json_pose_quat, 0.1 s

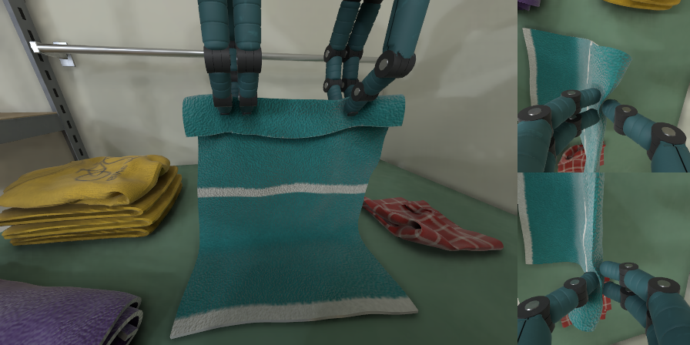R 423 -106 1069, 28 4 -96, 95 17 28, 1, tips 0 -13 146, 12 5 146, -12 5 146. L 403 25 1070, 28 3 -96, 95 14 28, 1, tips 0 7 145, 12 -11 146, -12 -11 146. Base. Head 0 24. Camera 199 0 1071, 91 0 -40, 0 -100 0
{"right": {"position": [0.423, -0.106, 1.069], "rotation": [0.094, 0.637, 0.758, 0.106], "gripper": 0.001, "thumb": [0.000, -0.013, 0.146], "index": [0.012, 0.005, 0.146], "middle": [-0.012, 0.005, 0.146]}, "left": {"position": [0.403, 0.025, 1.070], "rotation": [0.099, 0.648, 0.748, 0.103], "gripper": 0.001, "thumb": [0.000, 0.007, 0.145], "index": [0.012, -0.011, 0.146], "middle": [-0.012, -0.011, 0.146]}, "base": [0.000, 0.000, 0.000], "head": [-0.001, 0.418]}

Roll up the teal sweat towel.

{"right": {"position": [0.425, -0.107, 1.068], "rotation": [0.094, 0.636, 0.758, 0.104], "gripper": 0.000, "thumb": [0.000, -0.002, 0.141], "index": [0.012, -0.004, 0.143], "middle": [-0.012, -0.002, 0.143]}, "left": {"position": [0.405, 0.026, 1.068], "rotation": [0.098, 0.648, 0.748, 0.103], "gripper": 0.000, "thumb": [0.000, -0.002, 0.141], "index": [0.012, -0.005, 0.144], "middle": [-0.012, -0.003, 0.143]}, "base": [-0.001, 0.000, 0.000]}
